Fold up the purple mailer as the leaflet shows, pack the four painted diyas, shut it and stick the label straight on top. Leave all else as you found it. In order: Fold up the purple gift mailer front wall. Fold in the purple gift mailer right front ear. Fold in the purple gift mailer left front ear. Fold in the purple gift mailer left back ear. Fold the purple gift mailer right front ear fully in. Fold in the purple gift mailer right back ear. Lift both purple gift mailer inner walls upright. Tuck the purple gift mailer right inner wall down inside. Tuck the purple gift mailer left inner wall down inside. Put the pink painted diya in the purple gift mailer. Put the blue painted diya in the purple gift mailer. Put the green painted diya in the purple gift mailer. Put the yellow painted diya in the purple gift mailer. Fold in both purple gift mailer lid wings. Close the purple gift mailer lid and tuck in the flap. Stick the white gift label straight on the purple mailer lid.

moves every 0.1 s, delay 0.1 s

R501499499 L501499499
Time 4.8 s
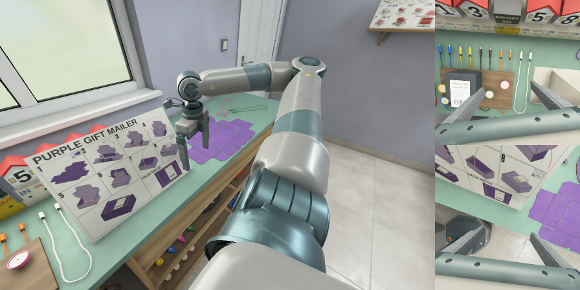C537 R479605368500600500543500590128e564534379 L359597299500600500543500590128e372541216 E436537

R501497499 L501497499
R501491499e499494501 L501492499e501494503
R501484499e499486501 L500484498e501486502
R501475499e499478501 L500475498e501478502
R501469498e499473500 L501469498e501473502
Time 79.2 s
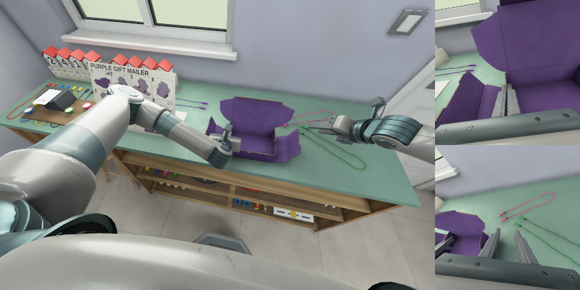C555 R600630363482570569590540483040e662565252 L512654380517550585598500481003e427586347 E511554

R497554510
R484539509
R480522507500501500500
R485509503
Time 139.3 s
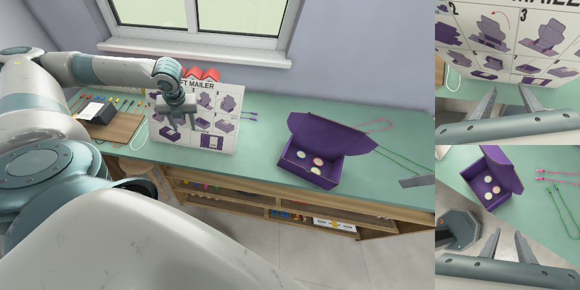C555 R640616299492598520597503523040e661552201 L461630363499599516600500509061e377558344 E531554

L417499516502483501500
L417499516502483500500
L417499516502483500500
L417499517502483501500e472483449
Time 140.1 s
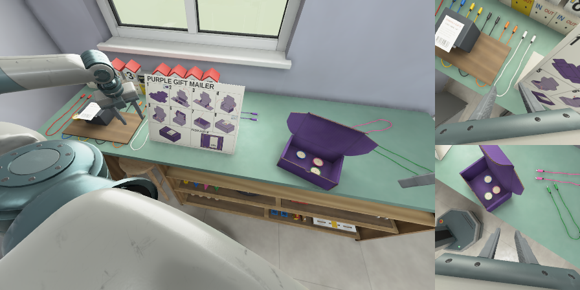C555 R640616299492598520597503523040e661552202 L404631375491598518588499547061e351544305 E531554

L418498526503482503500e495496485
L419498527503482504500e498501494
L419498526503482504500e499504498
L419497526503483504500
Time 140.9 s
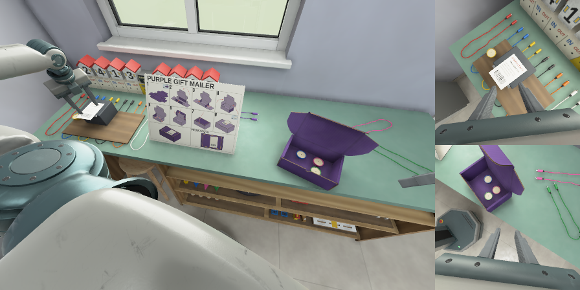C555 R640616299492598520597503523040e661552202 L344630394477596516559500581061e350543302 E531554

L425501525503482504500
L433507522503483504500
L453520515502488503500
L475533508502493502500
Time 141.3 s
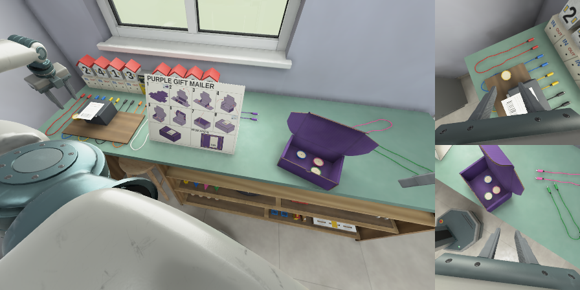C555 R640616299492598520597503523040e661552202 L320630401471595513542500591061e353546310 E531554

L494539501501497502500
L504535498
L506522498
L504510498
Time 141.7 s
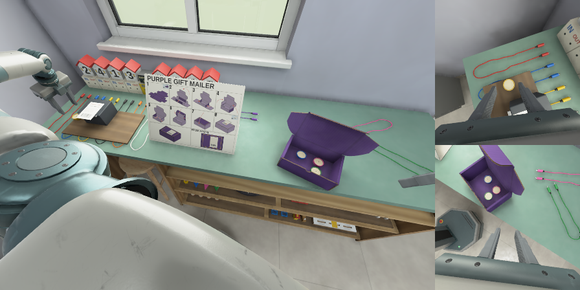C555 R640616299492598520597503523040e661552201 L314642403469594513536500593061e357549317 E531554

hold
hold
hold
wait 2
L502498498
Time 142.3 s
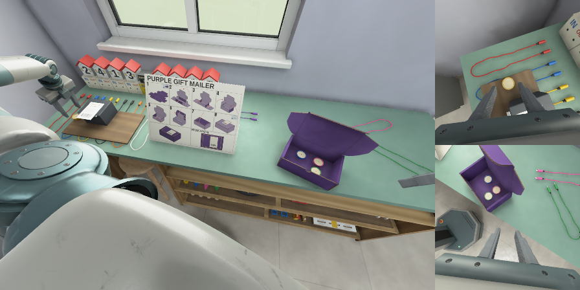C555 R640616299492598520597503523040e661552202 L315645403468594513536500593061e357550318 E531554

hold
L502498498
hold
hold
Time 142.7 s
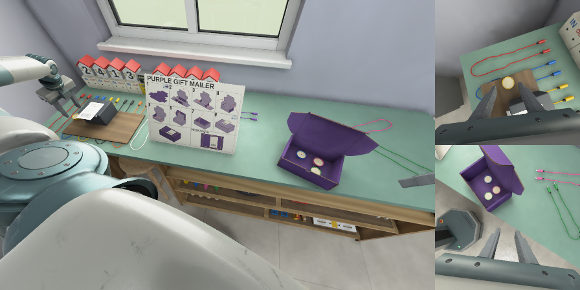C555 R640616299492598520597503523040e661552202 L316645402468594513537500593061e357549317 E531554

hold
L495516503
L489532506
L487539507
L489532506
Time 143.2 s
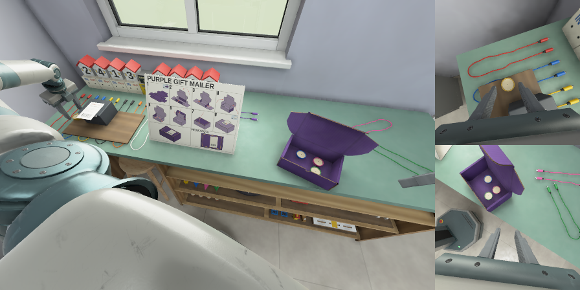C555 R640616299492598520597503523040e661552202 L313652404469594513536500593061e359552321 E531554

L493517502
L497506500501500500476
hold
hold
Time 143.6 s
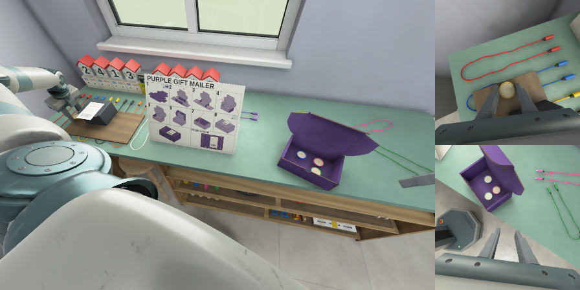C555 R640616299492598520597503523040e661552201 L311659405469594513536499593040e363556326 E531554

hold
L501494499
L501471498500500500496
L501444498
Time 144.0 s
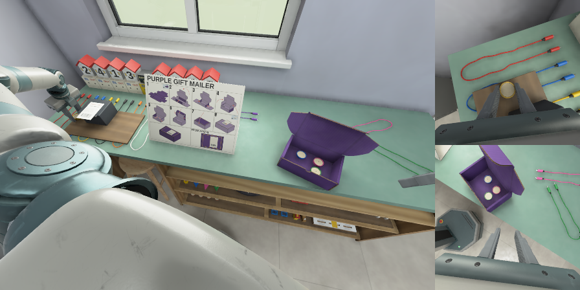C555 R640616299492598520597503523040e661552201 L311658405469594513536499593040e363556326 E531554

L505426496500500500500
L512426494500501500500
L530444489499506499500e481487467
L548465483498511498500
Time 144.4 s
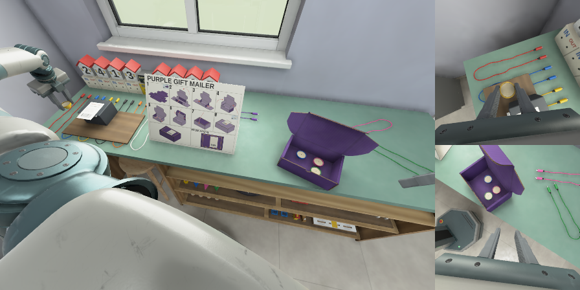C555 R640615299492598520597503523040e661552202 L314635404469594513537499593040e357549318 E531554

L566484478498515498500
L575494473497517497500
L581499471497518497500
L583501470497518496500e493494481
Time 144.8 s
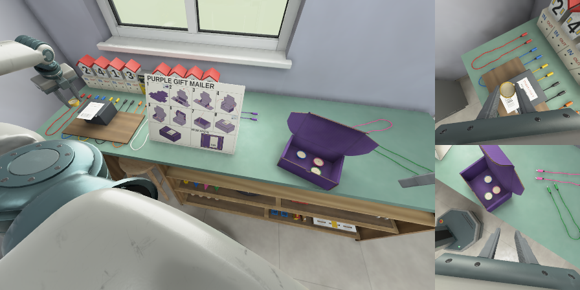C555 R640615299492598520597503523040e661552202 L335629397473595516552500585040e351545305 E531554

L584502470497518496500e495498486
L584502470496518496500
L584502470496518496500
L584502470496518496500
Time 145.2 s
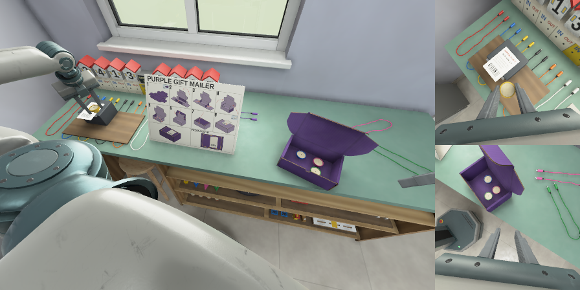C555 R640616299492598520597503523040e661552202 L363630388479596519569501572040e349543298 E531554

L584501470497518496500
L584501470497518496500e504506513
L584501471497518497500
L585502472496518497500
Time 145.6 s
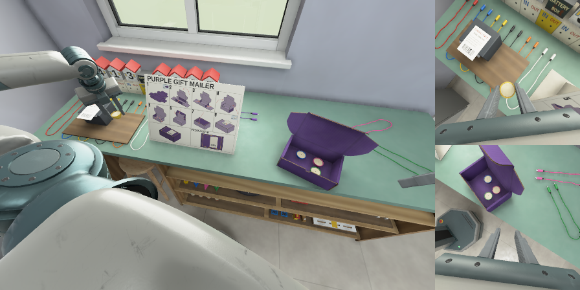C555 R640616299492598520597503523040e661552202 L391630379486597520583500556040e349542300 E531554

L585502475496518498500
L585501478497518498500
L585501479497518499500
L585500480498518499500
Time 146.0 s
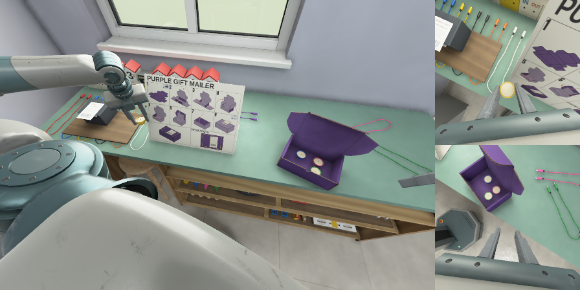C555 R640616299492598520597503523040e661552202 L424630371493598518594500535040e356548317 E531554

L585500480498517499500
L584499481498517499500
L584500481498517499500e558522564
L583499481498517499500e565519562
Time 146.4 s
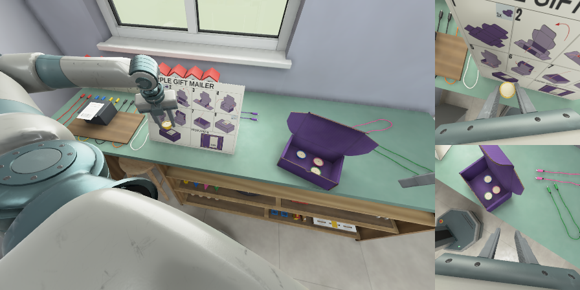C555 R640616299492598520597503523040e661552202 L449630365496598517598501517040e367554333 E531554

L583499481498517499500
L583499480498517499500
L583499481498517499500
L583500481499517499500
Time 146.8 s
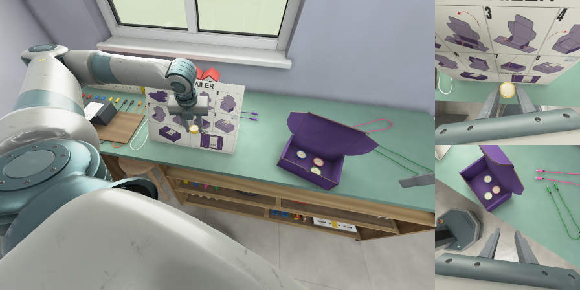C555 R640615299492598520597503523040e661552202 L478630359500599515600500497040e390560353 E531554

L583501484500517499500e587512535
L584502486503517498500e587510528
L584503490505516497500
L585504492507515496500
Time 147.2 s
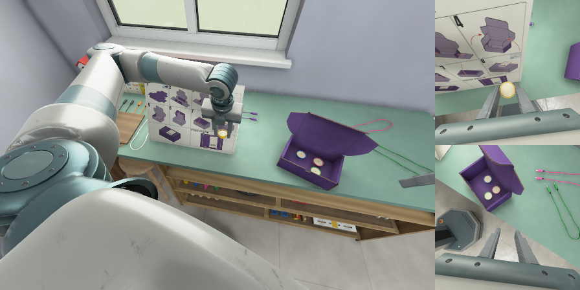C555 R640616299492598520597503523040e660552201 L507631354504599516597500477040e420566367 E531554

L585505494508515496500
L585505494509515495500e579508502
L584505493509516495500
L583505491509515495500
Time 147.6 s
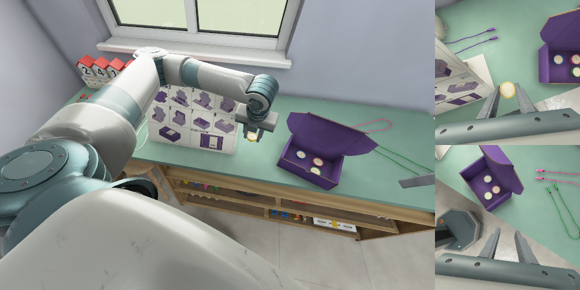C555 R639616299492598520597503523040e660552201 L537633352511597523592499460040e448569371 E531554

L581506485507511496500
L578507478505507497500e577507482
L573508471e574507478
L566508468e568507475
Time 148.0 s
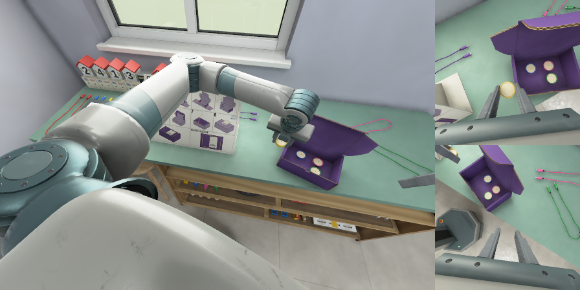C555 R639616299492598520597503523040e660552201 L565636347517594529586500448040e475571367 E531554

L553507472e555507476
L538505478
L520503488
L508501495
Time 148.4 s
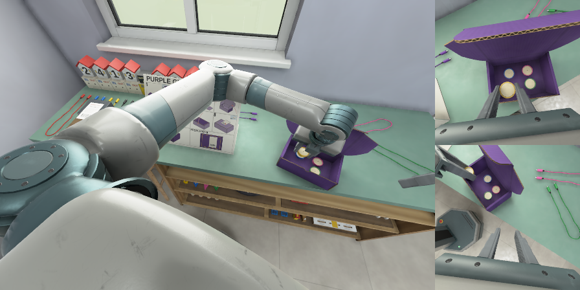C555 R639616299492598520597503523040e659552202 L583638338518594529585500448040e495573360 E531554

hold
hold
hold
hold
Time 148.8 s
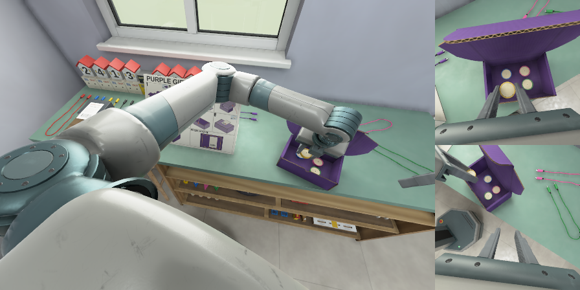C555 R639616299492598520597503523040e660552201 L585638337518594529585500448040e498574358 E531554

hold
L497499500
L497499501
L497499501
hold
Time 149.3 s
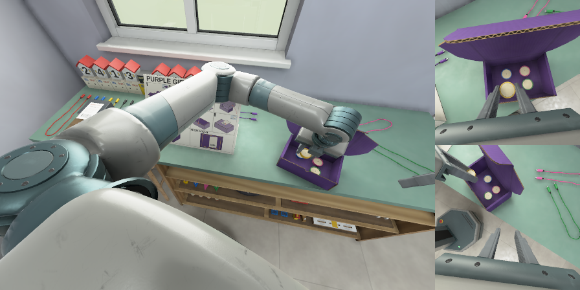C555 R639616299492598520597503523040e660552201 L584638337518594529585500448040e497574359 E531554

hold
hold
L499521501
L499542503
L499554503
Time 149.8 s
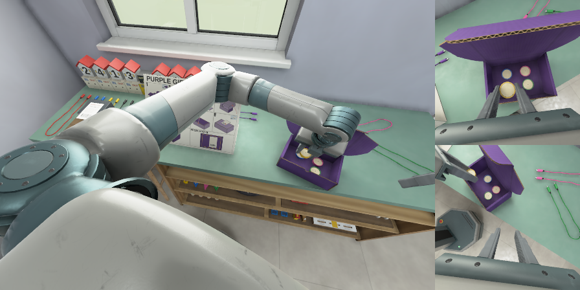C555 R639616299492598520597503523040e660552202 L584642338518594529585500448040e497577358 E531554

L500549503e499526492
L500535502
L500523501
L500511499
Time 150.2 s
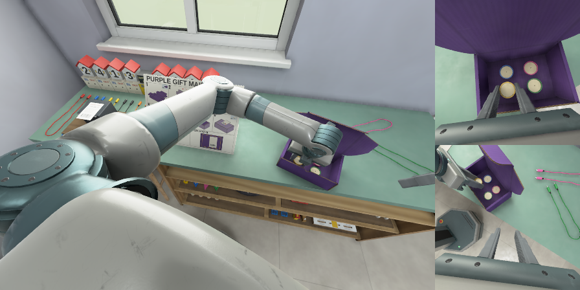C555 R639616299492598520597503523040e660552201 L585657339518594529585500448040e496584356 E531554

L499504499
hold
hold
L499499500500500500516
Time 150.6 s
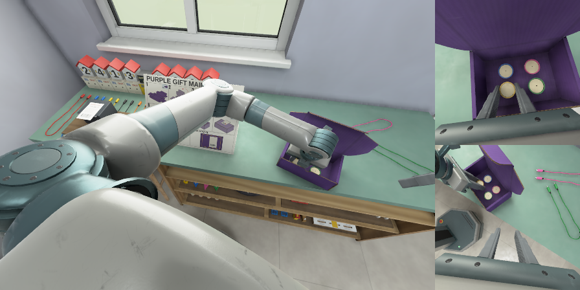C555 R639616299492598520597503523040e660552201 L585660339518594529585500448040e496586355 E531554

hold
hold
hold
R499499501 L498494499
R499498509502496501500 L498473498
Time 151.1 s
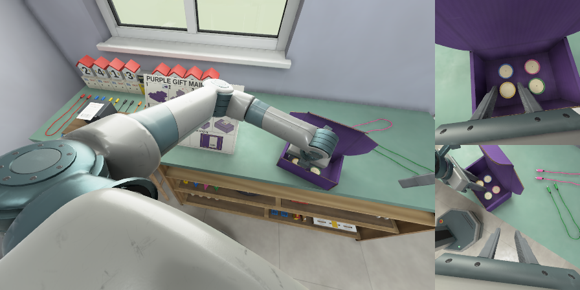C555 R639616299492598520597503523040e660552201 L585660339518594529585500448056e496586355 E531554

R499498518503492502500 L496449498500501500500
R499498524504488502500 L491435503500505500500e493462516
R500498526504487502500 L483436510500511500500
R500498527504487502500e500501521 L473444523499520499500
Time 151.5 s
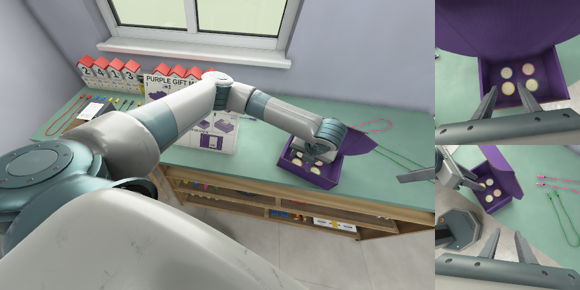C555 R639615304488597522595504531040e660553205 L584647339519594529584500446056e496579358 E531554

R500497527504488502503 L465451532499529498500e436466531
R499497527504488502500e498503525 L458456539499536497500
R499496527504487502500e498504523 L457458541499538497500
R499499526504487503500 L458461541499538497500
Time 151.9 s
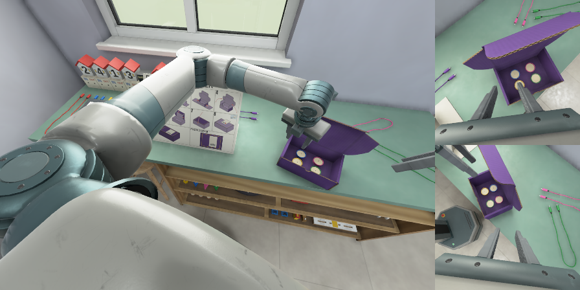C555 R640615313482595524589506545043e659552212 L574629348528594521565498424056e476566368 E531554

R501499526505487503500 L465465540499539498495
R501497526505488503500 L481470539499540497500
R501497526505488502500 L497480537499541497490
R501498525504488502500 L513490533500540497500
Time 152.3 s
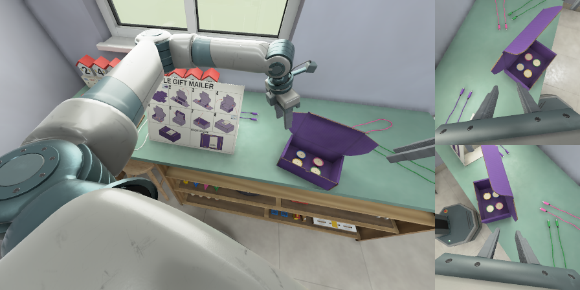C555 R640615322474593525581506559043e659555220 L562617362537593504523495403051e453558372 E531554

R500498523504488502500 L523495530500538497500
R500499519503491502500 L524499523500532498500
R500498513502493501500 L519499517500524498500
R499498507 L509499508501514498500
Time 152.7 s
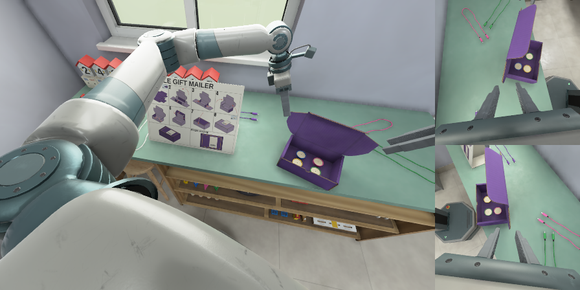C555 R641614330468591525571506570043e657557228 L568614373538591485478493403046e458559371 E531554

L502498503501506499497
hold
L499499499
hold
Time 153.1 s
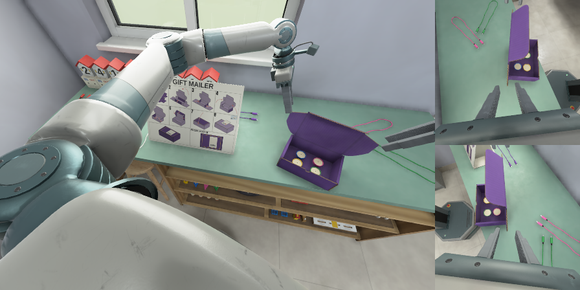C555 R641614332467591525569505572043e656557230 L570614375537591481466494406043e462560371 E531554

hold
hold
hold
hold
hold
